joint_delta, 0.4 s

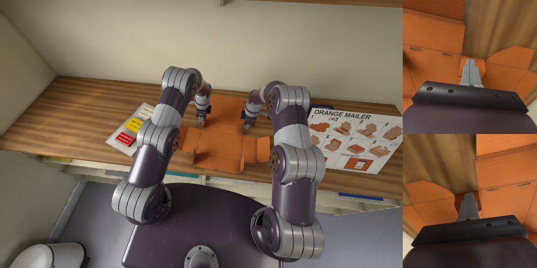R joints -8 57 9 73 -1 40 -82, 556 -124 62, 1 -1 -100, -100 -2 -1, 0. L joints -8 63 -6 83 -2 39 -79, 551 125 63, 0 3 -100, 100 2 0, 0. Torso joints 763. Base. Head 12 58. Camera 12 14 785, 52 11 -85, 21 -98 0

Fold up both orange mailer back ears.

R462548502462517485526500 L463545508460521483520500 B500500500
